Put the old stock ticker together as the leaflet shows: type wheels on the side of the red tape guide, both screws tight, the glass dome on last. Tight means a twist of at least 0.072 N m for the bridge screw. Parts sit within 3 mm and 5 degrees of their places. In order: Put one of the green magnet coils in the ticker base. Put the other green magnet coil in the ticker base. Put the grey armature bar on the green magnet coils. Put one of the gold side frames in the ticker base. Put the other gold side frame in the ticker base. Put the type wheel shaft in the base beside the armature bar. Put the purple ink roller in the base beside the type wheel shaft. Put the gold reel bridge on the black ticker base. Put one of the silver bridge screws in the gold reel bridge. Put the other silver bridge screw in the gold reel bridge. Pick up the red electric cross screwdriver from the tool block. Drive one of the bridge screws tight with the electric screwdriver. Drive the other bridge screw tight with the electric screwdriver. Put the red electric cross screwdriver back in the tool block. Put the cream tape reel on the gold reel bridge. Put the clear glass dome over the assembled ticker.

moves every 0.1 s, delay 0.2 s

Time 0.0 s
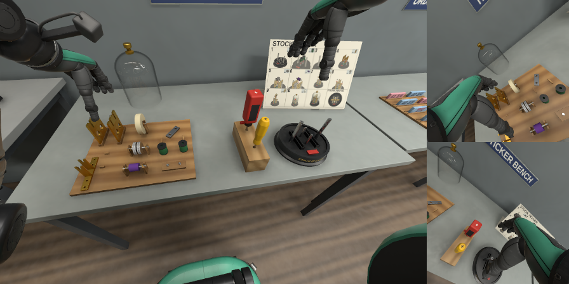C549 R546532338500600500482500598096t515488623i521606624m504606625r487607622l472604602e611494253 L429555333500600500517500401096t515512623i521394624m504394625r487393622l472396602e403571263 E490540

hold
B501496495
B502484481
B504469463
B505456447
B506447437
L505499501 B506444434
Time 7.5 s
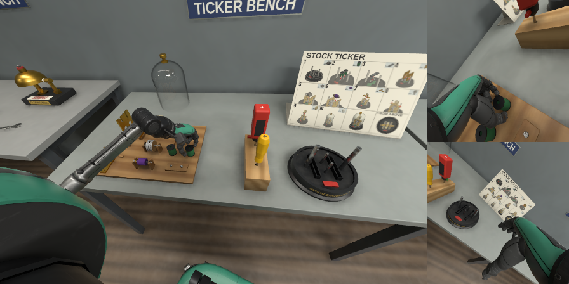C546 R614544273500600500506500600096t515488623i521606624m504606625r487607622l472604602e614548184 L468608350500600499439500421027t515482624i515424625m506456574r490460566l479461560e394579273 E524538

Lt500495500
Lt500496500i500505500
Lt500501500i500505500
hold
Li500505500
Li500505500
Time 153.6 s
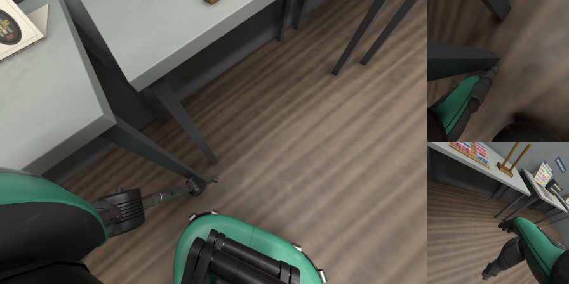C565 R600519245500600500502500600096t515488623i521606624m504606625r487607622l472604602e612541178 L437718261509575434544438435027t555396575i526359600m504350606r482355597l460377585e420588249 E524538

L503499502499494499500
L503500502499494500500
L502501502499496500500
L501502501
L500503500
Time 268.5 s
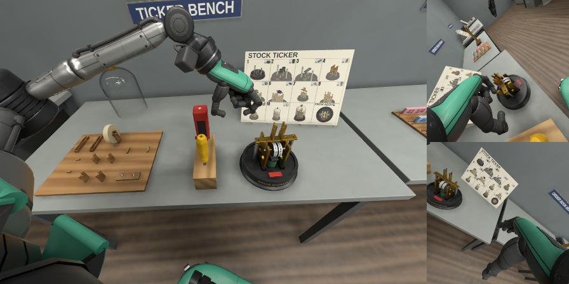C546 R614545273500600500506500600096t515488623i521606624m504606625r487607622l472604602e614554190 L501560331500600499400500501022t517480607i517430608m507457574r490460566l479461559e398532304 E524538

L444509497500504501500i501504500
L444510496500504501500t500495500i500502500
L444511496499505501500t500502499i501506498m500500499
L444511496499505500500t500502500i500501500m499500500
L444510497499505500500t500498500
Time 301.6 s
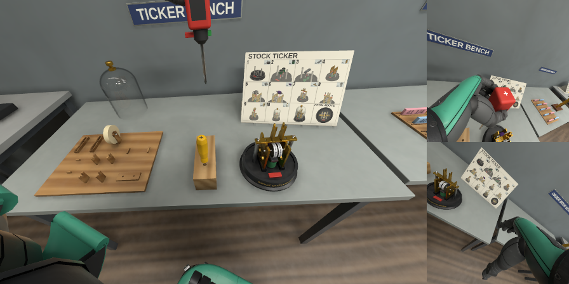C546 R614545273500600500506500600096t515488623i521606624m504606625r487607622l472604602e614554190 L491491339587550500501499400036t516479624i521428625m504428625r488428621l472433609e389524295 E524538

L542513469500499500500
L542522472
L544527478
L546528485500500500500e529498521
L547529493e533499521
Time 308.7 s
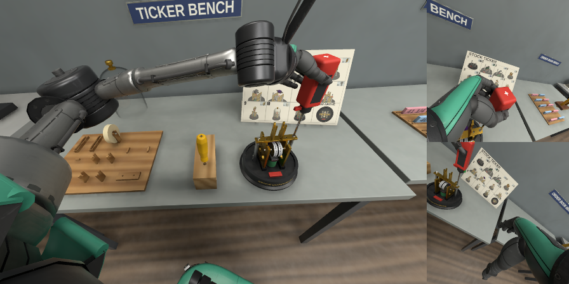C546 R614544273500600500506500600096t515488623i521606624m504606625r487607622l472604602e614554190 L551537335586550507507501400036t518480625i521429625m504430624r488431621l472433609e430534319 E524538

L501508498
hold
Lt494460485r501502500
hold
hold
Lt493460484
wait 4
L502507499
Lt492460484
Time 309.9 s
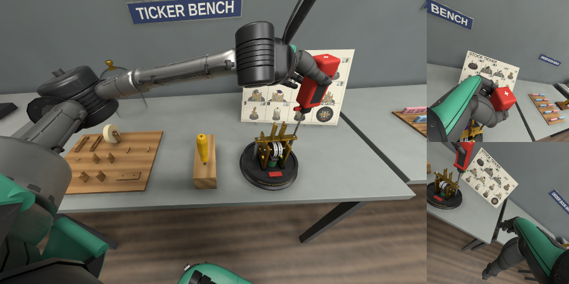C546 R614544273500600500506500600096t515488623i521606624m504606625r487607622l472604602e614554190 L551537335586550507507501400036t517480625i521429625m504430624r489431621l472433609e429534319 E524538

L502508499
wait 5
L502507500
hold
L502508500t491460484m501510498
hold
hold
L501506499499497501500
L501505498499491501500
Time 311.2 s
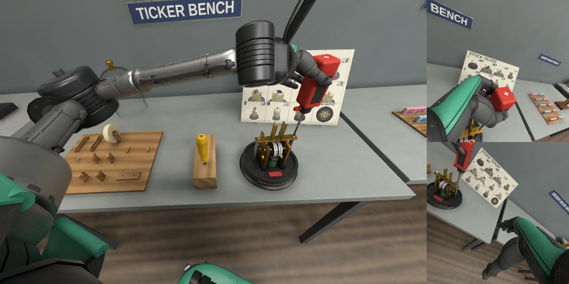C546 R614544273500600500506500600096t515488623i521606624m504606625r487607622l472604602e614554190 L551537335586550506507501400036t517480625i521429625m504429625r488430621l472433609e430534320 E524538

L502504498499488501500
L502504499499489501500
L501504500499493501500
hold
L500505502500499502500t496462485m500513496r500507498
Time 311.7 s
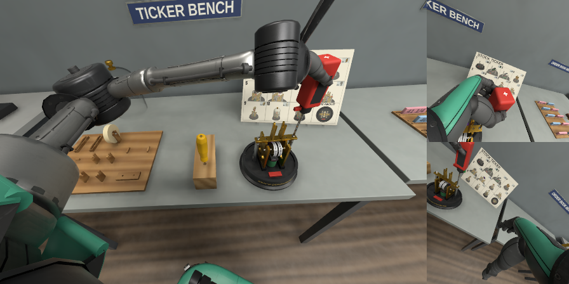C546 R614544273500600500506500600096t515488623i521606624m504606625r487607622l472604602e614554190 L551536334584550520523500403036t513479624i521429625m504428626r488427622l472433609e437534321 E524538

hold
hold
Lt497462485
L500504501
L500502501500498501500
L500500501t498461485
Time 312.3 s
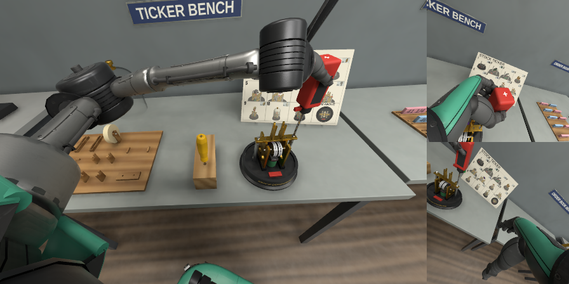C546 R614544273500600500506500600096t515488623i521606624m504606625r487607622l472604602e614554190 L551536334584551521524500403036t513479624i521429625m504428626r488427622l472433609e437533321 E524538

L501498502
L500496502e501494500
L500493501t500461486
L499493500
L499496499
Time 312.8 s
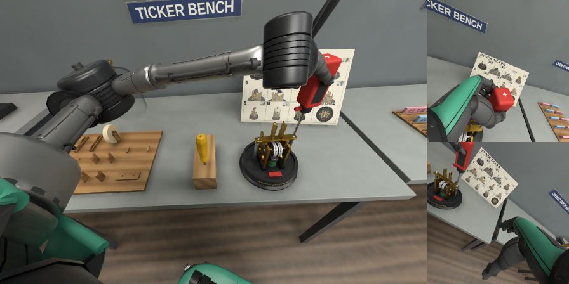C546 R614544273500600500506500600096t515488623i521606624m504606625r487607622l472604602e614554190 L551535334583551522526499403036t511479624i521429625m504428626r488427622l472433609e438532320 E524538

L499498499501500500500t505461486i500520494r500507499
hold
Lt507460486i500519494
L500497499
L500488499t509460486i499519494r500508498
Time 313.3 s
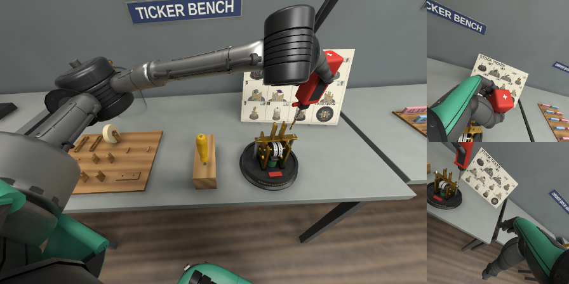C546 R614544273500600500506500600096t515488623i521606624m504606625r487607622l472604602e614554190 L551534334583551522526500403036t508480624i522431625m504428626r488425622l472433609e438531320 E524538

L498475500500501500500
L494463500499503500500e495485499
L488457500498505500500e488482498
L479461501497510500500t507460485r500506499e474488496
L470472501496515500500e461498493
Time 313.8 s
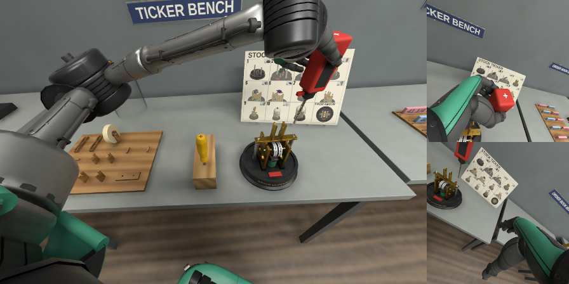C546 R614545273500600500506500600096t515488623i521606624m504606625r487607622l472604602e614554190 L549522334584552519522499403036t511480624i522430625m504428626r488427622l472433609e437526320 E524538

L465486501496518500500e452508490
L464498501496518500500t507460485e449511486
L465512501496518500500
L467521500496517500500
L474532500496514500500
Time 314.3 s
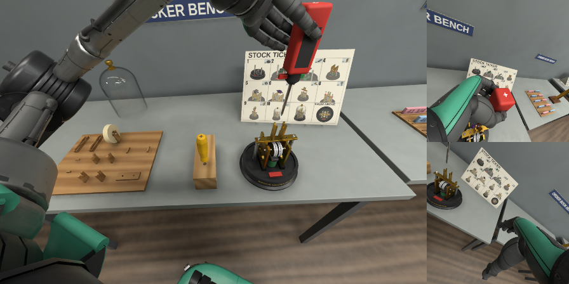C546 R614544273500600500506500600096t515488623i521606624m504606625r487607622l472604602e614554190 L534516334585552491494492400036t514480624i522429625m504428626r488428622l472433609e415529315 E524538

L483535500497509500500i499521493r500506499
L492531500499505500500
L497522499
L499512500
L500506499
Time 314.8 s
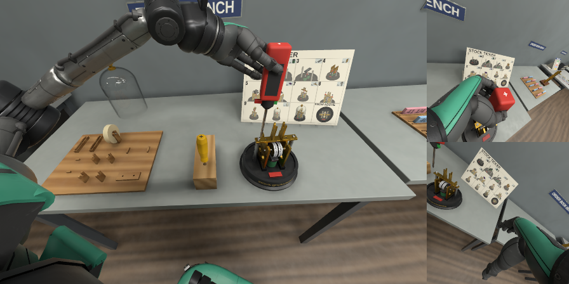C546 R614545273500600500506500600096t515488623i521606624m504606625r487607622l472604602e614554190 L526531333583551477480488403036t515480624i521429625m504428626r487428622l472433609e402536307 E524538

hold
hold
hold
L499499499505500500500
L498499498509500499500
L497499498508500499500
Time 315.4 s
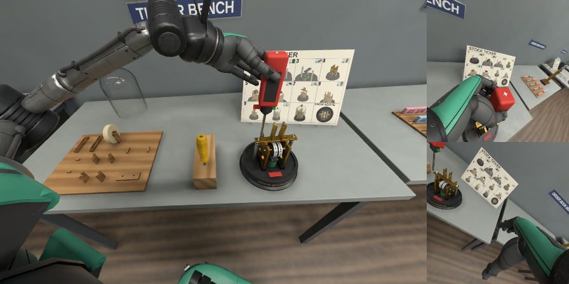C546 R614545273500600500506500600096t515488623i521606624m504606625r487607622l472604602e614554190 L526533333583551477480489403036t515480624i521429625m504428626r487428622l472433609e402536307 E524538

L498499499504500499500
hold
hold
hold
L500499499501500500500
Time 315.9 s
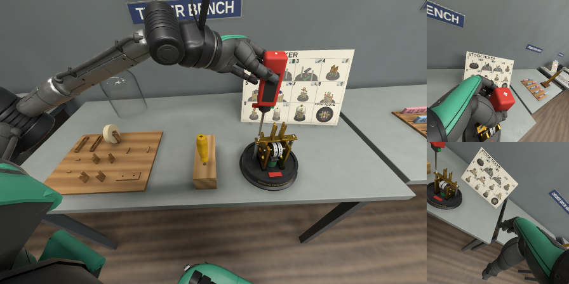C546 R614545273500600500506500600096t515488623i521606624m504606625r487607622l472604602e614554190 L525533333583552482480498402036t515480624i521429625m504429626r487428622l472433609e400537306 E524538

L499501499502500499500
L499504499
L499505499501500499500
L499504499
L500504499
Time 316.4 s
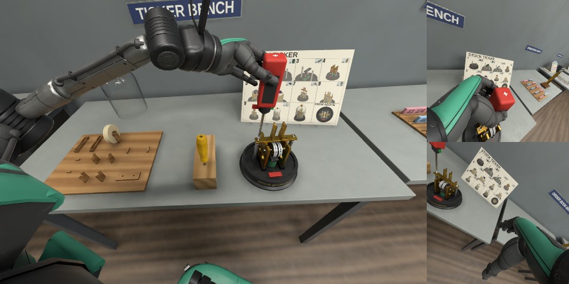C546 R614545273500600500506500600096t515488623i521606624m504606625r487607622l472604602e614554190 L525534333584552483480500402036t515480624i521429625m504429626r487428622l472433609e399537305 E524538

L500504500
L500504500
L499505500
hold
hold
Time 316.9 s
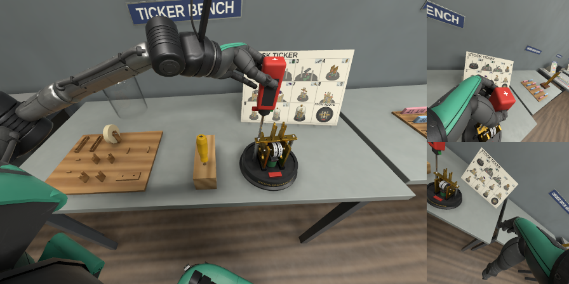C546 R614545273500600500506500600096t515488623i521606624m504606625r487607622l472604602e614554190 L525536333584551483480501402036t517479624i521429625m504429626r488429622l472433609e399538305 E524538

hold
hold
L501504500
hold
hold
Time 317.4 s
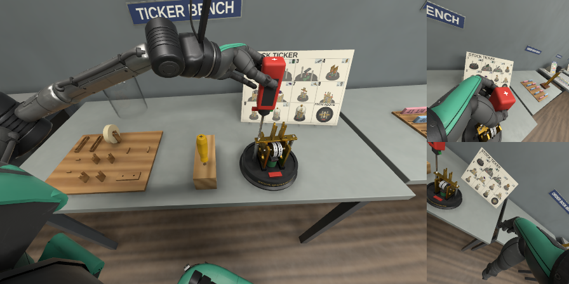C546 R614545273500600500506500600096t515488623i521606624m504606625r487607622l472604602e614554190 L525536333584551483480501402036t517479624i522429625m504429626r488429622l472433609e399538305 E524538

L500505500
hold
L500504500
hold
hold
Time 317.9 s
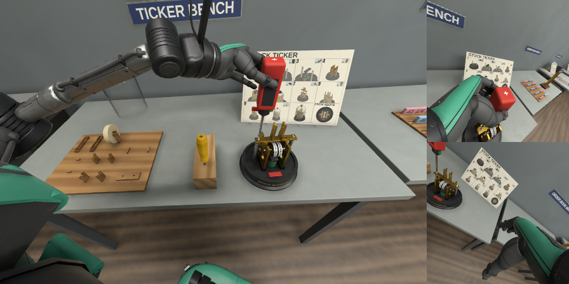C546 R614545273500600500506500600096t515488623i521606624m504606625r487607622l472604602e614554190 L525536333584551483480501402036t517479624i522429625m504429626r488429622l472433609e399538305 E524538

hold
hold
hold
hold
Lt501461485i499522493m500512495r501506499
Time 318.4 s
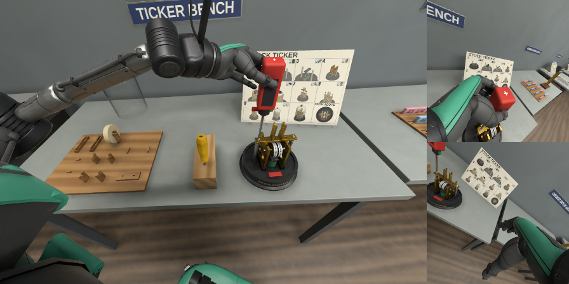C546 R614545273500600500506500600096t515488623i521606624m504606625r487607622l472604602e614554190 L525536333584551483480501402036t517479624i522429625m504429626r488429622l472433609e398538305 E524538

hold
L501504499
hold
L500504500
L500504500
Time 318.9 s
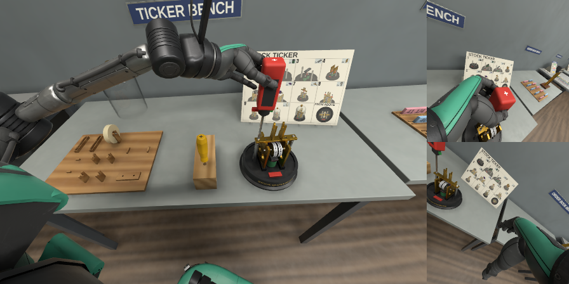C546 R614545273500600500506500600096t515488623i521606624m504606625r487607622l472604602e614554190 L525536333584551483480501402036t517480624i522429625m504429625r488429622l472433609e399538305 E524538

hold
hold
L500505500
hold
hold
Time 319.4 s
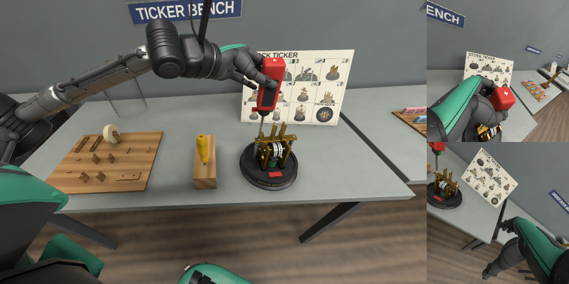C546 R614545273500600500506500600096t515488623i521606624m504606625r487607622l472604602e614554190 L525536333584551483480501402036t517480624i522429625m504429625r488429622l472433609e398538305 E524538

L501504500t500461485m500512496
hold
hold
hold
L500505500
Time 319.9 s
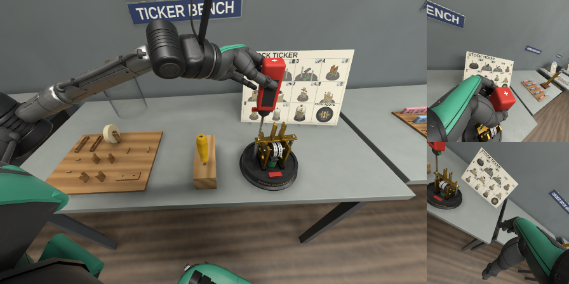C546 R614545273500600500506500600096t515488623i521606624m504606625r487607622l472604602e614554190 L525536333584551483480501402036t517480624i522429625m504429625r488429622l472433609e398538305 E524538

hold
L500504500
hold
hold
hold
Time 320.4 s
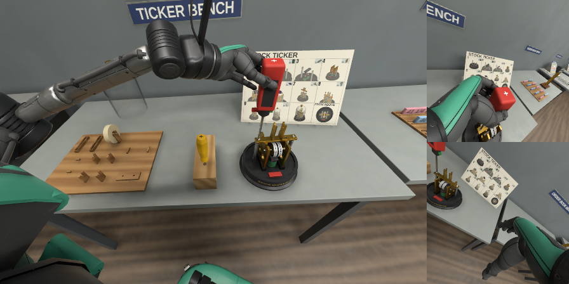C546 R614545273500600500506500600096t515488623i521606624m504606625r487607622l472604602e614554190 L525536333584551483480501402036t517480624i522429625m504429625r488429622l472433609e398538305 E524538

Lt499461486
L501505500
hold
L500504500
L500504500
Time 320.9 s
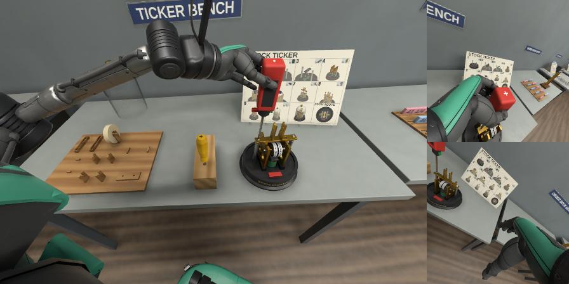C546 R614545273500600500506500600096t515488623i521606624m504606625r487607622l472604602e614554190 L525537333584551483480501402036t516480624i522429625m504429625r488429622l472433609e399538305 E524538

hold
hold
hold
L500505500
hold
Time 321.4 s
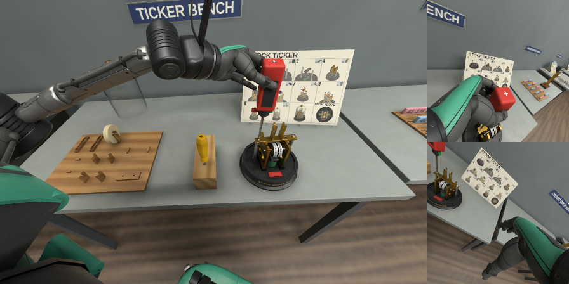C546 R614545273500600500506500600096t515488623i521606624m504606625r487607622l472604602e614554190 L525537333584551483480501402036t516480624i522429625m504429625r488429622l472433609e398538305 E524538

hold
L501504500
hold
L501504500
hold
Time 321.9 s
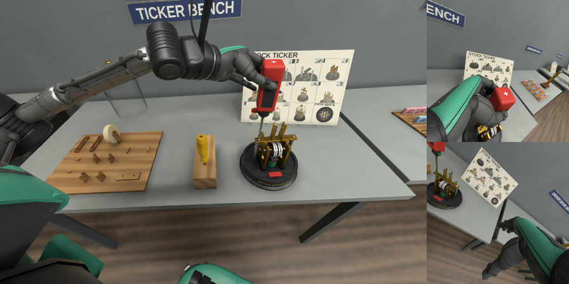C546 R614545273500600500506500600096t515488623i521606624m504606625r487607622l472604602e614554190 L525537333584551483480501402036t516480624i522429625m504429625r488429622l472433609e398538304 E524538

hold
L500505500
Lt498460485m501511497r500506498
hold
L501504499
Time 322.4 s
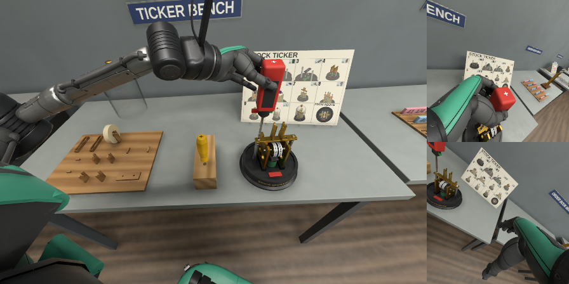C546 R614545273500600500506500600096t515488623i521606624m504606625r487607622l472604602e614554190 L525537333584551484481501402036t517480624i521429625m504430625r488431621l472433609e398538304 E524538

hold
Li499521494r500503500
hold
hold
L501503497499498501500
L501502497499494501500t495459485m500509498
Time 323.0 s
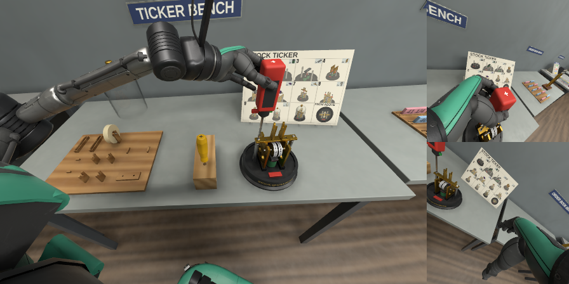C546 R614545273500600500506500600096t515488623i521606624m504606625r487607622l472604602e614554190 L525537334585551485482501402036t518481625i521429625m504430624r488432621l472433609e399539305 E524538

L501502497499492501500
L501501497499492500500
L501501498499491500500m501511497r501506498
L501500499499491500500
L500500499500494500500
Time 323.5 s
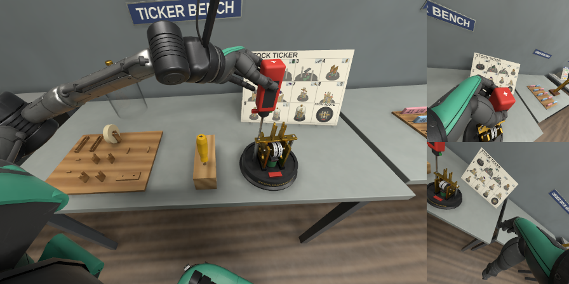C546 R614545273500600500506500600096t515488623i521606624m504606625r487607622l472604602e614554190 L525537333586551496494501400036t515480624i521429625m504429626r488429622l472433609e401539307 E524538

hold
hold
hold
L500499501
L500497501500501501500
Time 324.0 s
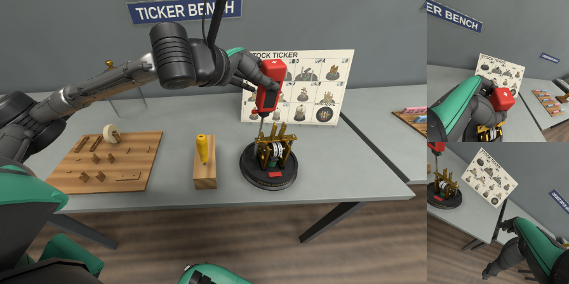C546 R614545273500600500506500600096t515488623i521606624m504606625r487607622l472604602e614554190 L525537333586551501501500400036t514480624i521429625m504429626r488429622l472433609e403540308 E524538

L500494501
L500492500501501500500t500460485r500506498
L500492500
L500493499t504460485m500512496
hold
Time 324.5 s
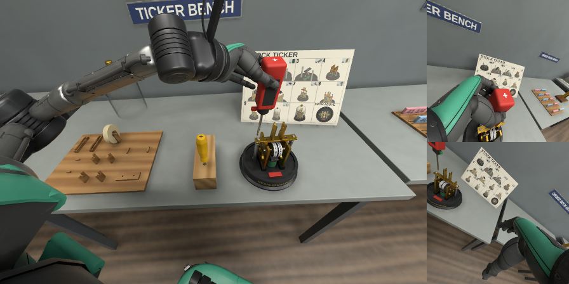C546 R614545273500600500506500600096t515488623i521606624m504606625r487607622l472604602e614554190 L525535333585552500500500400036t511480624i521430625m504428626r488427622l472433609e403539308 E524538

L500497499
hold
Lt506460485r501507498
hold
L496495500
L491488502
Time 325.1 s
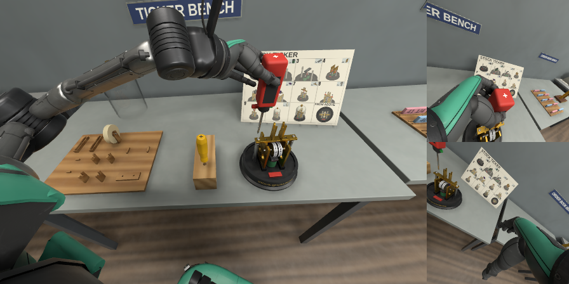C546 R614545273500600500506500600096t515488623i521606624m504606625r487607622l472604602e614554190 L525533333586552501500501400036t512480624i521430625m504428626r488427621l472433609e404539308 E524538

L479489506t506460485
L465501511
L454515514499500500500
L450522515
L450525515499501500500
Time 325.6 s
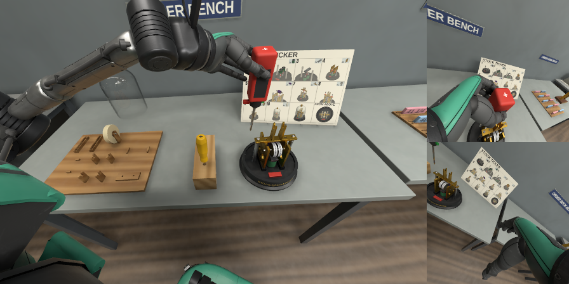C546 R614545273500600500506500600096t515488623i521606624m504606625r487607622l472604602e613554190 L515532336586552500500501400036t513480624i521429625m504428626r488428621l472433609e391536298 E524538

L451526515499501501500t506460485r500505499
L454527515
L458526513
L466524510e490490473
L477519507e495495484
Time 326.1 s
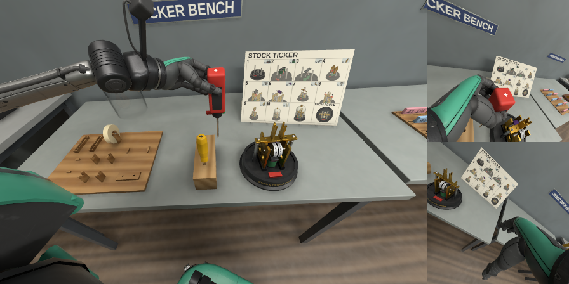C546 R614545273500600500506500600096t515488623i521606624m504606625r487607622l472604602e614554190 L491545344585552499499499400036t514480624i521429625m504429626r488428621l472433609e376525274 E524538

L489512503
L496508501
L499501501
hold
hold
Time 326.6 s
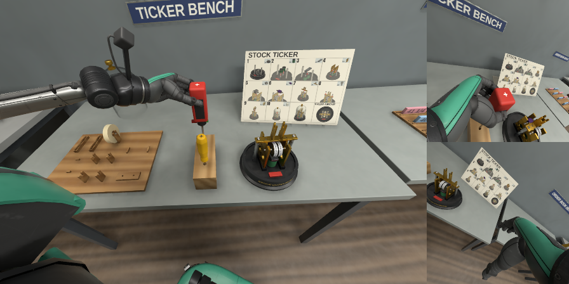C546 R614544273500600500506500600096t515488623i521606624m504606625r487607622l472604602e614554190 L483553346585552499499499400036t514480624i521429625m504429626r488428621l472433609e375524270 E524538

L500499499t506460485
hold
hold
hold
hold
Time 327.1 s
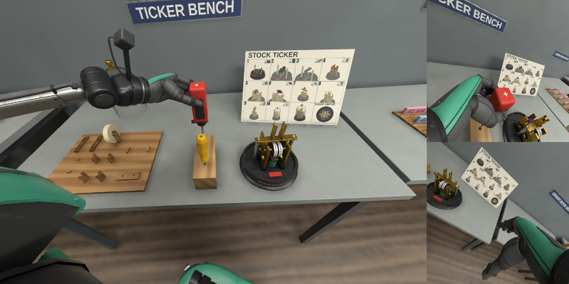C546 R614544273500600500506500600096t515488623i521606624m504606625r487607622l472604602e614554190 L483553346585552499499499400036t515480624i521429625m504429626r488429621l472433609e375524270 E524538

hold
L500501500500501500500
L500503501500501499500
L499504501500501499500
L499504501501502499500
L500503501
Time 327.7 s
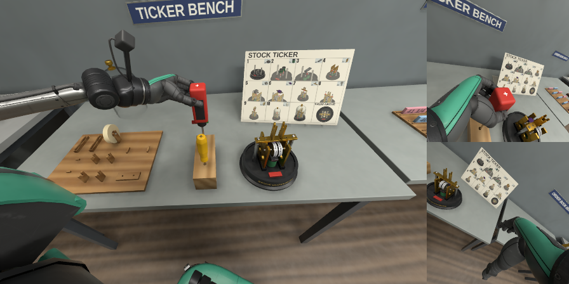C546 R614544273500600500506500600096t515488623i521606624m504606625r487607622l472604602e614554190 L483554347586551498498499400036t516480624i521429625m504429625r488429621l472433609e375524270 E524538

L500504500
L500503499
L500504499
L500504499
L500504500
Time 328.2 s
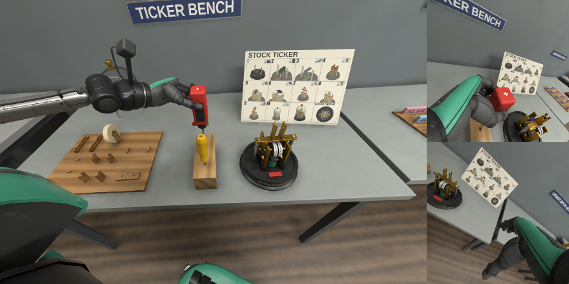C546 R614544273500600500506500600096t515488623i521606624m504606625r487607622l472604602e614554190 L483556347586551497497500400036t516480624i521429625m504429625r488429621l472433609e375524271 E524538

hold
L500500500
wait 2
L500508499
L499517499
L499525499
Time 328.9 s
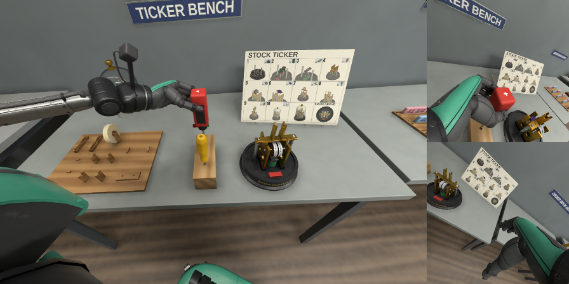C546 R614544273500600500506500600096t515488623i521606624m504606625r487607622l472604602e614554190 L483558347586551497497500400036t516480624i521429625m504429625r488429621l472433609e375524271 E524538

L499526500
L500524499
L500518499
L500510499
hold
